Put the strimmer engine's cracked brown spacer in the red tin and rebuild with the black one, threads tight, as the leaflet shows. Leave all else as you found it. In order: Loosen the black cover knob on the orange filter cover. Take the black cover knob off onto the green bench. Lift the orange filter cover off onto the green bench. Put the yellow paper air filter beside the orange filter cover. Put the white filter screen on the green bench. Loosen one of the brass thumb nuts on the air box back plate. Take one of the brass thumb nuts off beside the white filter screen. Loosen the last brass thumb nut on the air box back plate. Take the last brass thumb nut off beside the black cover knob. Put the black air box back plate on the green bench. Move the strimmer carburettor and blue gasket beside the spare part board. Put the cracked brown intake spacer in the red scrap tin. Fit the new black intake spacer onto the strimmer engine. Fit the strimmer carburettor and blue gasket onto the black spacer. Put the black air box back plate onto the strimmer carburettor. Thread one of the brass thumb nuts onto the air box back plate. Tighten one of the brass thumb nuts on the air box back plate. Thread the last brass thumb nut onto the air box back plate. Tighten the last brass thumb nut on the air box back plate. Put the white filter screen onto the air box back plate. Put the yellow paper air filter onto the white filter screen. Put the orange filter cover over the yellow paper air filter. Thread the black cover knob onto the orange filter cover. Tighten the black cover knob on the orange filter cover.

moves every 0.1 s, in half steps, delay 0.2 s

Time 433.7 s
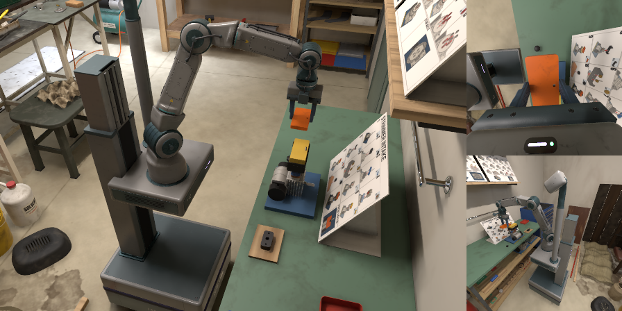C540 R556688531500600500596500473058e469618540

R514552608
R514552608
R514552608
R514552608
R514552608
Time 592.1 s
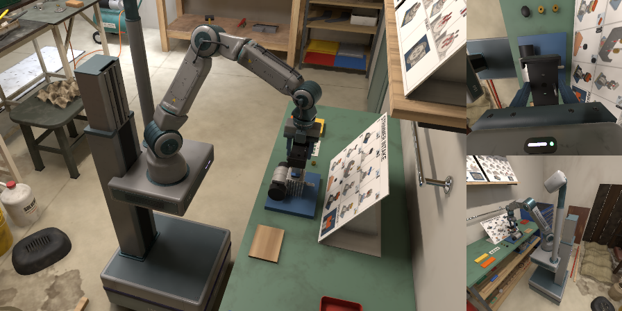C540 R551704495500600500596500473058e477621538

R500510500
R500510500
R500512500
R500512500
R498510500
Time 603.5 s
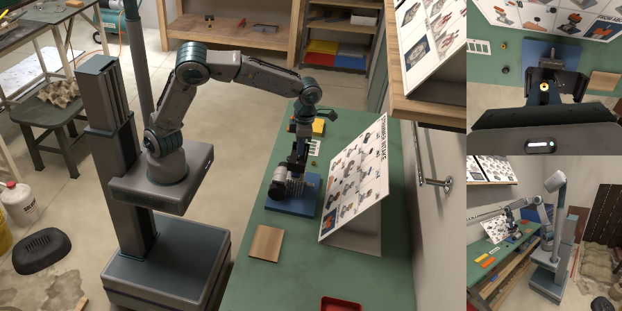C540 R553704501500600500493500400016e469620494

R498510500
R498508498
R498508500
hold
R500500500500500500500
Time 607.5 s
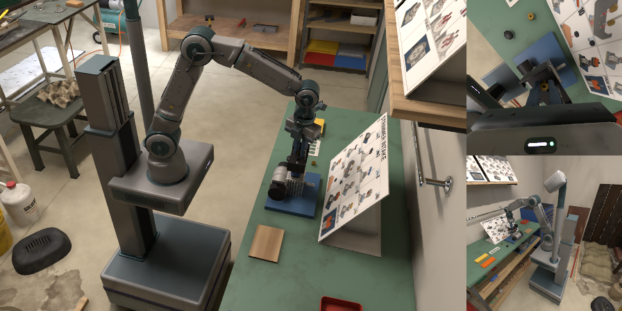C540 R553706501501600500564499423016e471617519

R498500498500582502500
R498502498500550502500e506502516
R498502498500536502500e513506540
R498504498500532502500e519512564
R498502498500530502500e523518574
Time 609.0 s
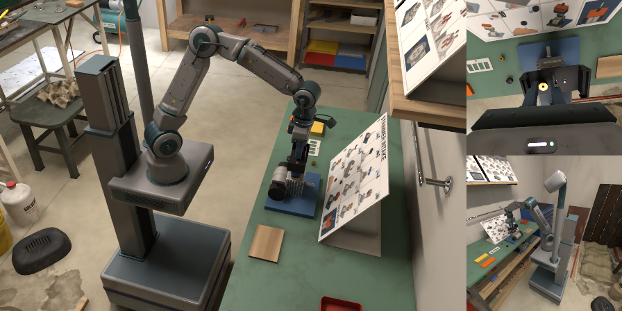C540 R552706500501600500467500406025e476620535

R486470504500436500500
R488476502500408500500
R496490502500390500500
R500500500500382500500
R500498500500382498500
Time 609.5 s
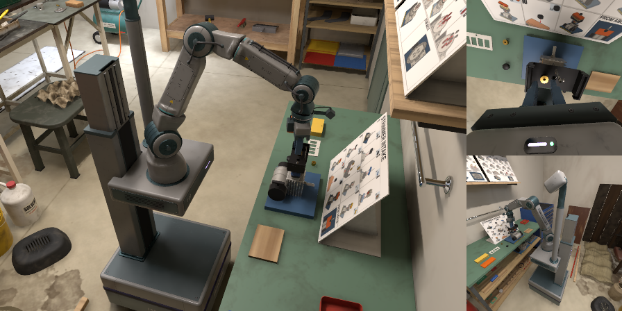C540 R550702501500600500508500400025e472617532

R500500500500382498500
R500500500500382500500
R500500500500382500500
R500498500500380498500
R500500498500380498500
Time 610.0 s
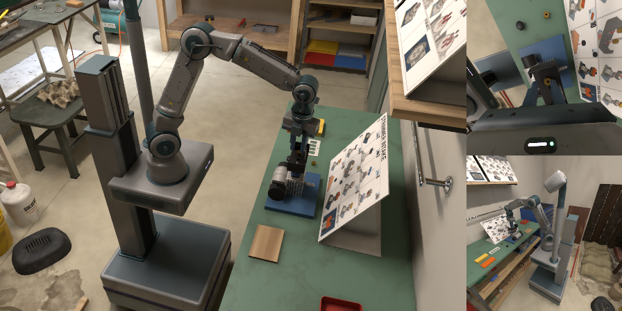C540 R550702501500600500595500470025e470616526

R498500498500382500500
R500500500500382500500
R500500502500382500500
R500500500500382500500
R500500498500382500500
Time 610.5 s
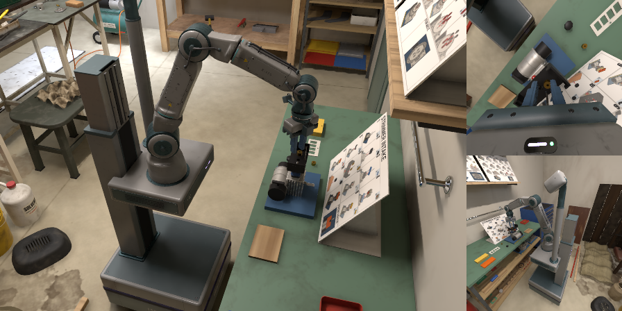C540 R550702501500600500578500563025e469616523

R500500498500380498500
R500500500500380498500
R500498500500382500500
R500500500500382500500
R500500500500380500500
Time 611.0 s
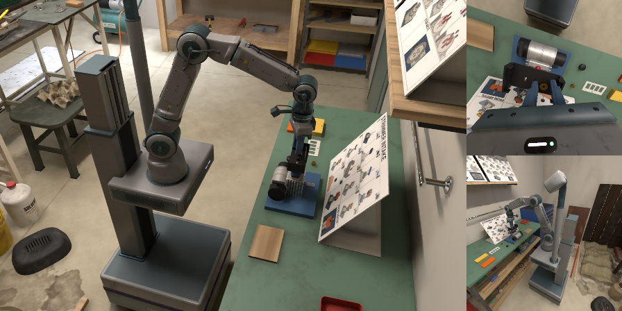C540 R550702501500600500469500595025e468615518

R500500500500380498500
R500500500500382498500
R498500500500382500500
R500500500500382500500
R500500500500382500500e500500496
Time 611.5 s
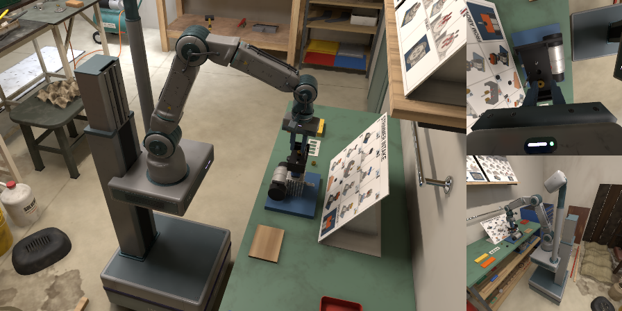C540 R550702501500600500404500527025e468615516

R500500498500382498500
R500500500500382498500
R506512496500394500500
R514526496500412500500
R514524496500446500500
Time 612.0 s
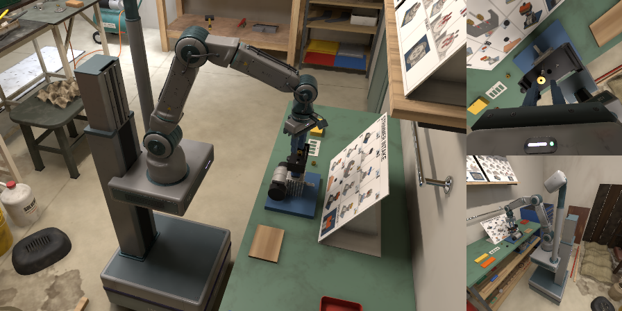C540 R550702501500600500431500428025e467615513

hold
R500500500500496498500
hold
hold
R500500500500502500487
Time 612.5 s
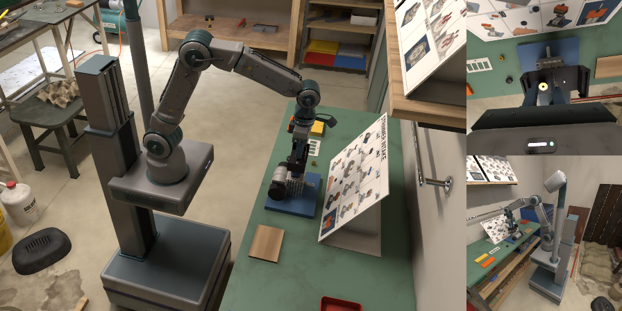C540 R553706500500600500468500405025e470617511

hold
hold
R498500498
R498500498500504500500
R498500498500530500495
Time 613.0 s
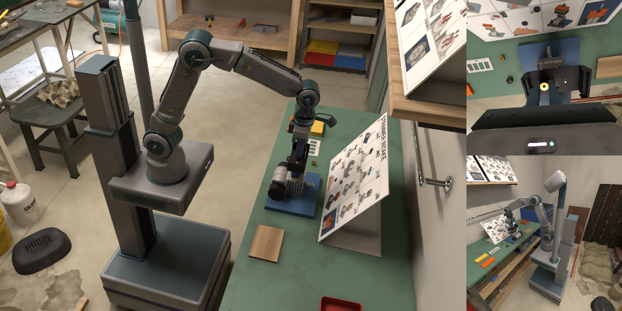C540 R553706501501600500467500406016e470617511

R498500498500564502500
R498500498500592502500
R498500498500610502500
R498500498500618502500
R498500498500620502500
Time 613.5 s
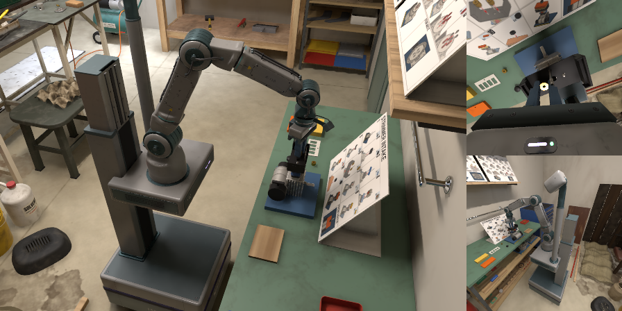C540 R553706501500600500425501433016e470617513

R498500498500620502500
R498500498500620502500
R498500498500620502500
R498500498500620502500
R498500498500618502500e504500520
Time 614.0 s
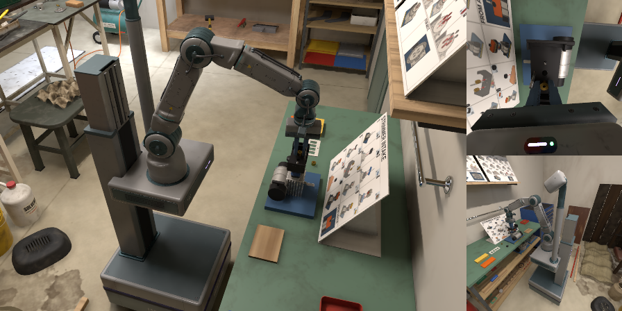C540 R553706501500600501403500525016e471617516

R498500498500618502500
R498500498500620502500
R498500498500620502500
R498500498500618502500
R498500498502618502500
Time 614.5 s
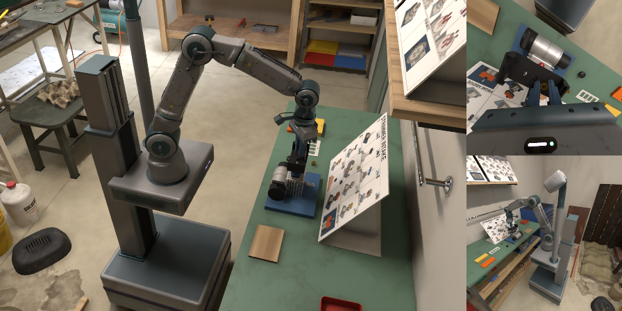C540 R553706501501600500478500598016e472617520

R498500498502620502500
R498500498500620502500
R498500498500618502500
R498500498500618502500e506504524
R498500498500620502500
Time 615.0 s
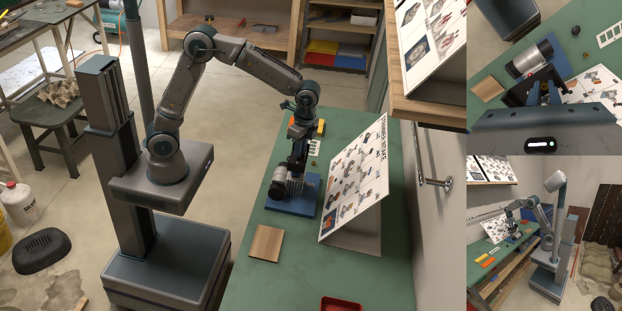C540 R553706501500600500576500564016e473617524

R498500498500620502500
R498500498500618502500
R498500498500618502500
R498500498500620502500
R498500498500620502500
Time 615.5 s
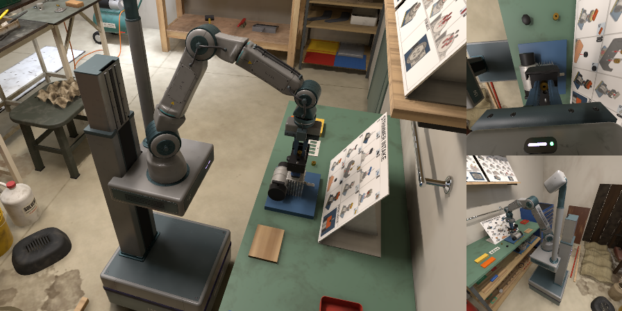C540 R553706501500600501588500453016e474618530

R498500498500618502500
R498500498500616502500e513512534
R500500498500606502500
R500500498500590502500
R500500498500554502500
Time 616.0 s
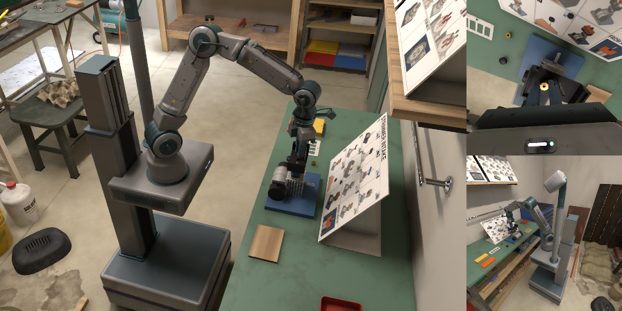C540 R553706501501600501510500400016e476620536

R500500498500520502500
R500500496500504500500
hold
hold
R500500498500500500500
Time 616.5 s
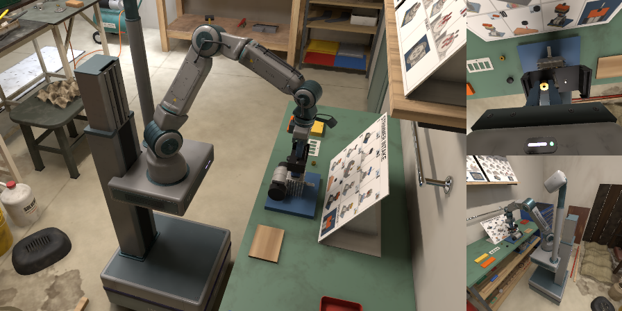C540 R553706501500600501467501406016e478622540

hold
hold
hold
R500500500500500500500
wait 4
R500500498500500500510
R500500498500500500509
hold
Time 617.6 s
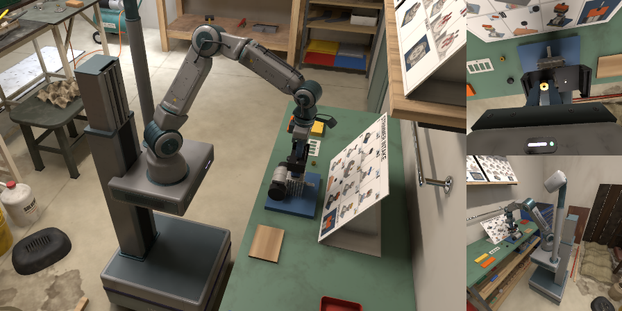C540 R553706501500600501466501406017e478622540

hold
R496492502500478500500
R488478502500446500500
R484474502500416498500
R490486500500396498500
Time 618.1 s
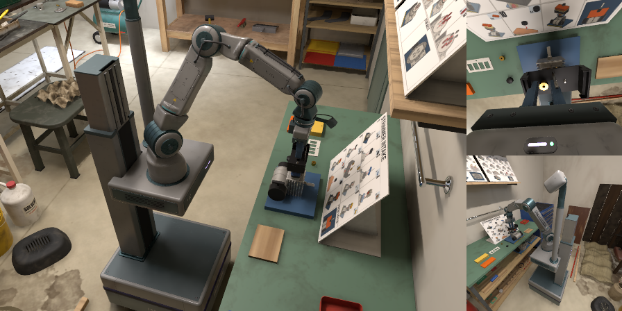C540 R552705501500600500471500404025e477621539

R498496500500386500500
R502500500500382500500
R500498500500382498500
R500500500500382498500
R500500500500382498500
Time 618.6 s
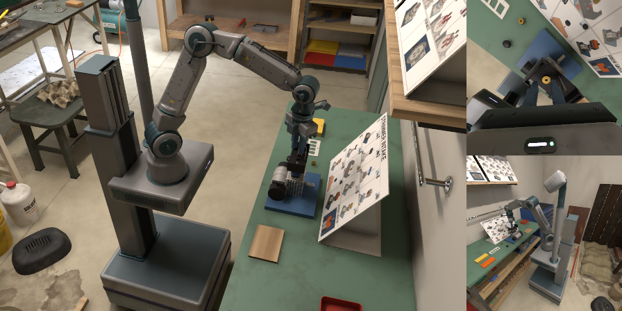C540 R551702501500600500560500420025e472618532

R500500500500380500500
R498500500500380500500
R500500500500382500500
R500498500500382498500
R500498500500382498500
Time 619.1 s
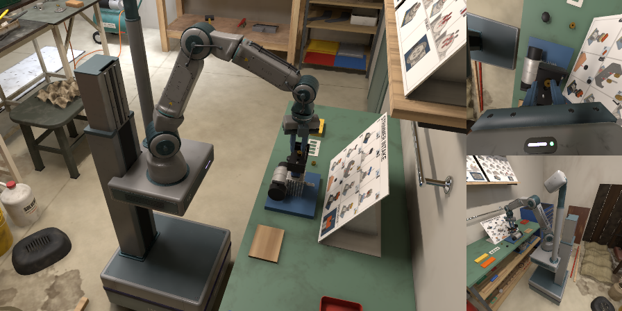C540 R550702501500600500599500516025e470616527

R500500500500382500500
R500502500500382500500
R500500500500380500500
R498498500500380498500
R500500500500382498500
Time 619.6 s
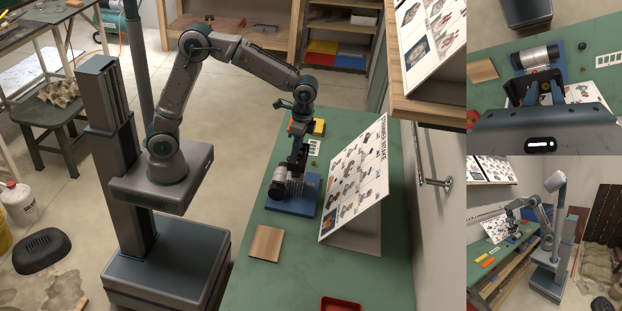C540 R551702501500600500521500598025e469616521

R500500500500382500500e500500496
R500500500500382500500
R500500502500380500500
R500500498500380498500
R500498500500382498500
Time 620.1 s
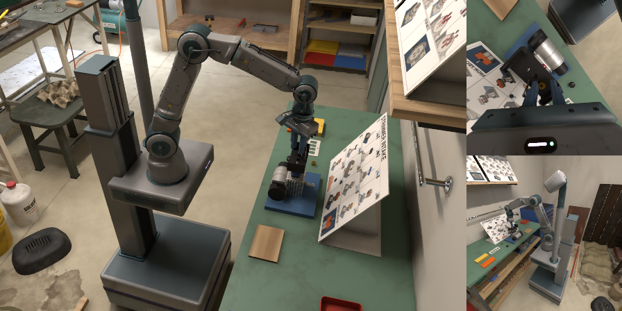C540 R550702501500600501431500572025e469616520

R500498500500382498500
R500500500500382500500
R500500500500382500500
R500500500500380498500
R504508498500388498500
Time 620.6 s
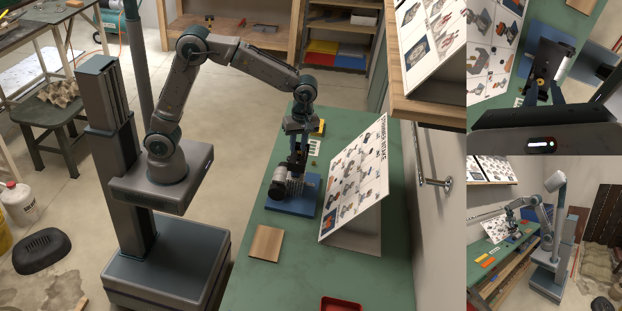C540 R550702501500600501404500472025e468615516

R512524496500404500500
R514526496500432500500
R508514498500468500500
R500502500500492498500
hold
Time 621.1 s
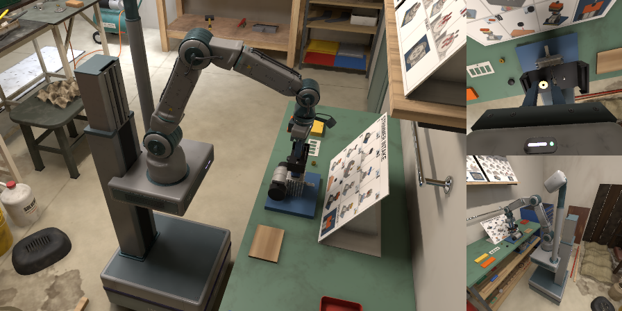C540 R552706501500600500464500407025e470617513

R500500500500500500500
R500500500500500500487
R500500500
hold
hold
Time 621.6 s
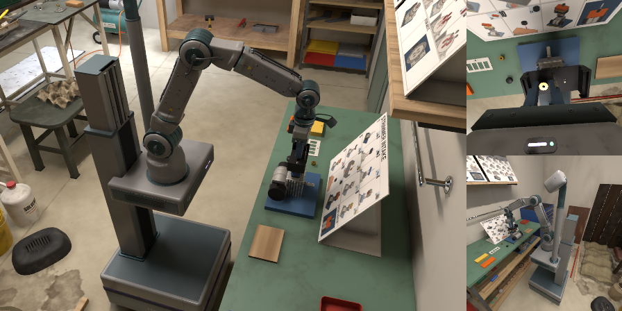C540 R553706501500600500468500405016e470617513

R498500498500518500495
R500500498500552500500
R500500498500584502500
R498500498500604502500
R498500498500614500500
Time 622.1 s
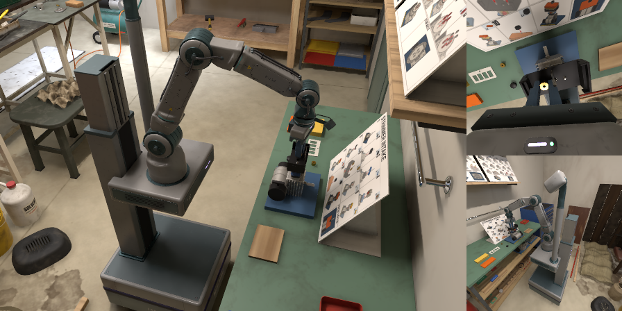C540 R553706501500600500438500422016e471617514

R498500498500620500500e504500520
R498500498500620502500
R498500498500620502500
R498500498500618502500
R498500498500618502500
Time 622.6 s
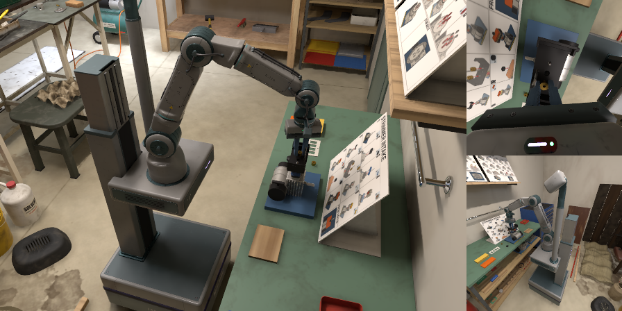C540 R553706501501600501400501506016e471617517

R498500498500620502500
R498500498500620502500
R498500498500618502500
R498500498500618502500
R498500498502620502500e508504522
